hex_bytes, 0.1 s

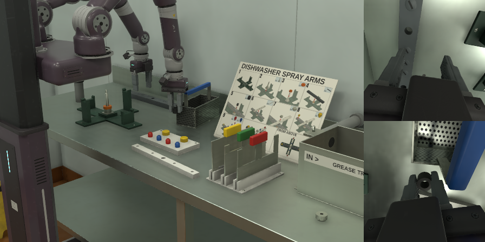R -39 632 2015, 1 100 0, 95 -1 -30, 25. L -195 633 2370, -1 100 0, -73 -1 -68, 65. Base. Camera 1494, -1 32 95, 100 2 0

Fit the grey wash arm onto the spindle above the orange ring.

800800800800800800D7E875794831800800800505800800800
